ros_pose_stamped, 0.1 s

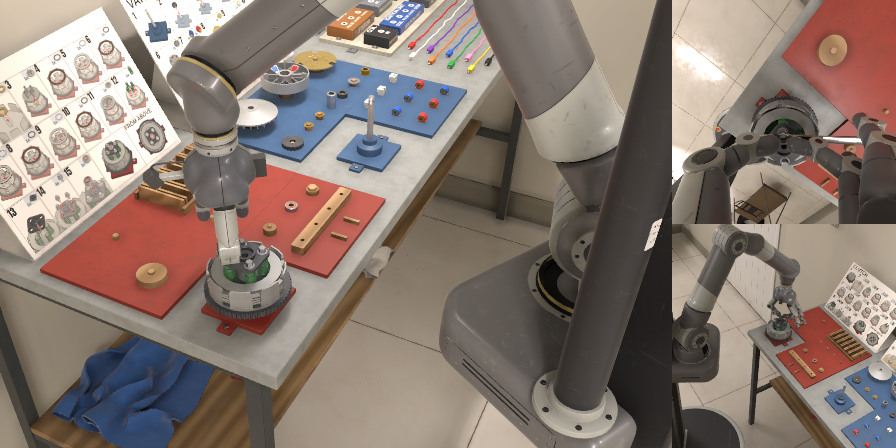R 460 309 121, -1 -1 -100, 92 -39 -1, 8, tips 0 -18 159, 30 97 175, 0 14 160, -30 95 176. Base. Camera -366 689 862, 65 -45 -61, -57 -82 1
pose: {position: {x: 0.4604, y: 0.3087, z: 0.1208}, orientation: {x: -0.834, y: -0.551, z: 0.008, w: 0.001}}
gripper: {position: 0.0083}
thumb: {thumb_x: 0.0000, thumb_y: -0.0175, thumb_z: 0.1589}
index: {index_x: 0.0303, index_y: 0.0972, index_z: 0.1752}
middle: {middle_x: 0.0000, middle_y: 0.0140, middle_z: 0.1605}
ring: {ring_x: -0.0303, ring_y: 0.0952, ring_z: 0.1764}
base: {forward: 0.0000, left: 0.0000, turn_left: 0.000}

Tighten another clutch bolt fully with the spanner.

pose: {position: {x: 0.4626, y: 0.3062, z: 0.1236}, orientation: {x: -0.791, y: -0.612, z: 0.008, w: 0.001}}
gripper: {position: 0.0000}
thumb: {thumb_x: 0.0000, thumb_y: 0.0042, thumb_z: 0.1435}
index: {index_x: 0.0303, index_y: 0.0950, index_z: 0.1757}
middle: {middle_x: 0.0000, middle_y: -0.0181, middle_z: 0.1361}
ring: {ring_x: -0.0303, ring_y: 0.0947, ring_z: 0.1767}
base: {forward: -0.0001, left: 0.0000, turn_left: 0.000}
